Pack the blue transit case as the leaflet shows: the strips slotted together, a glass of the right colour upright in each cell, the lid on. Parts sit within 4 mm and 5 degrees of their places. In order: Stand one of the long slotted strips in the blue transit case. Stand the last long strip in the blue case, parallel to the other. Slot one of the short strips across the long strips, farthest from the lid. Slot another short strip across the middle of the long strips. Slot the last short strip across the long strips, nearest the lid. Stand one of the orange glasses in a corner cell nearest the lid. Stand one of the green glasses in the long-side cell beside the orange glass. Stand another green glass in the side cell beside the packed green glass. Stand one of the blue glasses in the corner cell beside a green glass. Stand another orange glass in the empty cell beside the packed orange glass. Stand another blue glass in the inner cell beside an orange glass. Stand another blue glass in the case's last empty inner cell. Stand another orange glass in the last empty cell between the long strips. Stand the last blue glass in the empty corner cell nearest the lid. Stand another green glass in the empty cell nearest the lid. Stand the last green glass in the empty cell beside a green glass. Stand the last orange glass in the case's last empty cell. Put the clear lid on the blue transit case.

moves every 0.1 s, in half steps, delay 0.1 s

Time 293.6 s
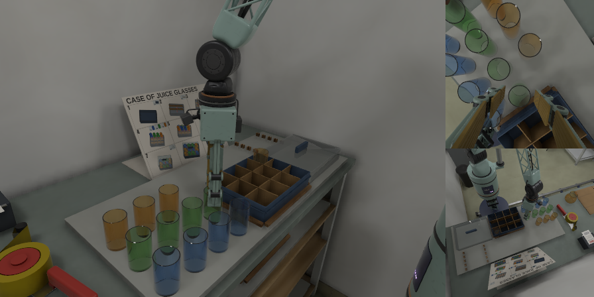C524 R500601421500600500490500600077e559415404

hold
R502500499500500500466
hold
hold
hold
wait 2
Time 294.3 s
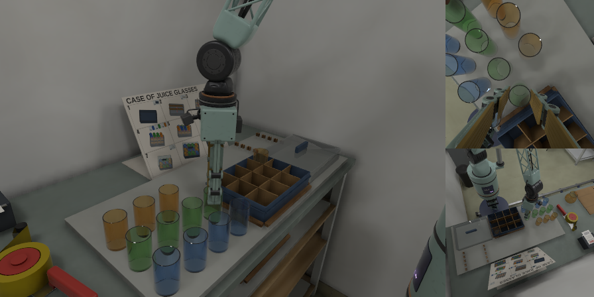C524 R500601421500600500490500600053e559415404

R500496500
R500486500
R500468500
R501446502
R505424513
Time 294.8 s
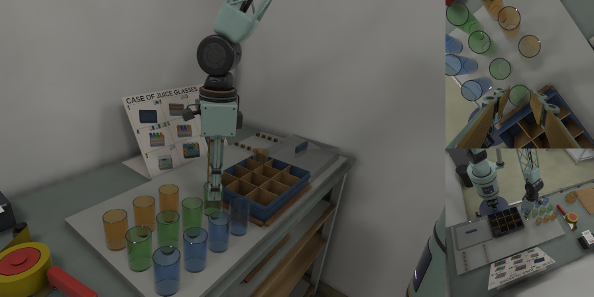C524 R500596421500600500490500600052e561414403

R513410527
R524414546
R537432567
R546458585
R551478596
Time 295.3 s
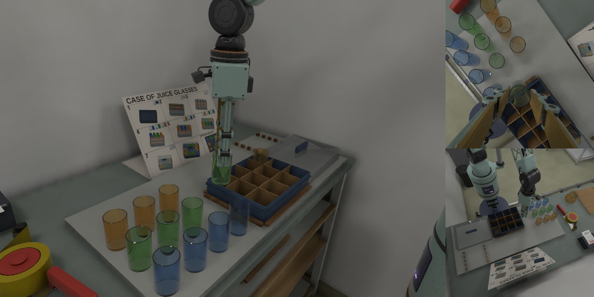C524 R506576432499600499490501600052e578403405

R552492597
R555500599
R554502597
R554502597
R549502590
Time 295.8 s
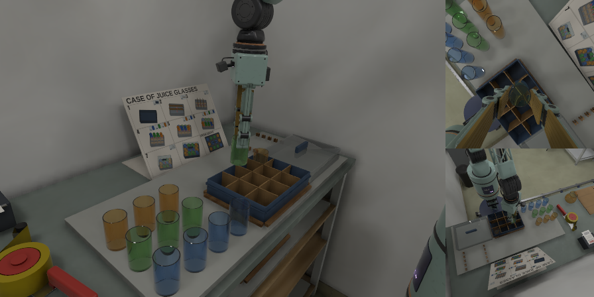C524 R520575457499600498490502600052e587401417

R543504577
R534506560
R522510543
R512510523
R505510511
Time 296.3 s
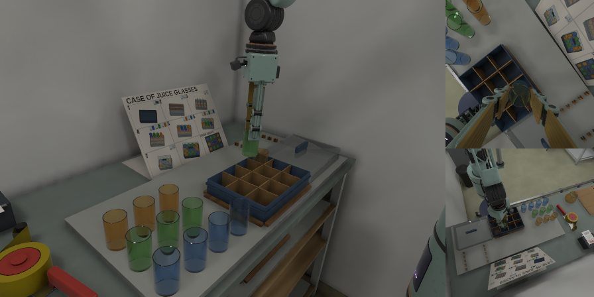C524 R529576474500600499490501600052e591402427

R503506503
hold
hold
hold
hold
R500508500
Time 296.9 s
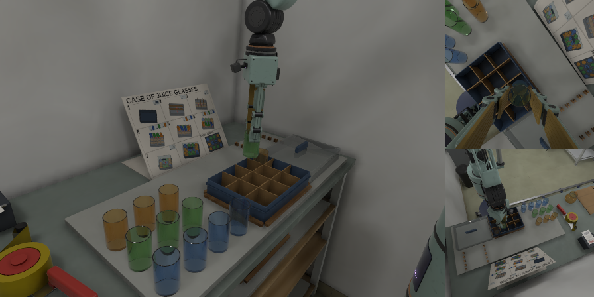C524 R529577474500600500490500600052e591403428

R500518500
R500536500
R500550500
R498562501
R498564501
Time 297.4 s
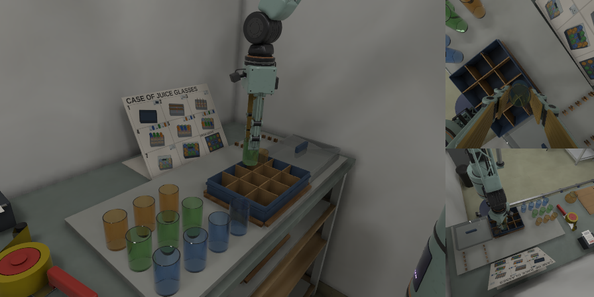C524 R529586474501600500490500600052e587406431

R500558500
R502548499
R502532499
R500520500
R500510500
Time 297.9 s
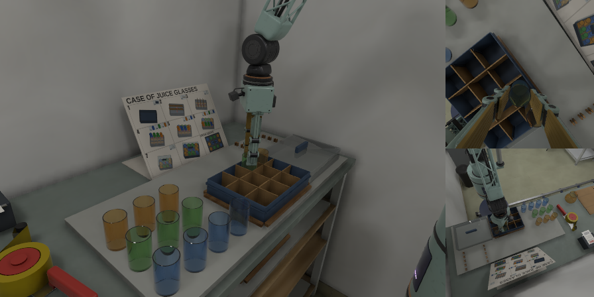C524 R529599474500600500490500600052e579413437

R500506500
hold
hold
R498502501500500500524
hold
hold
